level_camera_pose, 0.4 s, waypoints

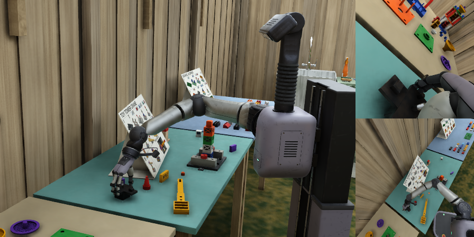R -172 616 1369, 0 100 0, -55 0 -83, 63, tips 13 1 105, 20 77 106, 6 77 106, -8 34 50. Base. Camera 651, 1 25 97, 100 -4 0
R457654592500600500445500417063t500500500i500500500m500500500r500500500 B500500500

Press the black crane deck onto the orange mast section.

R458638596500600500455500411048t500516500i499492501m500491500r500500498
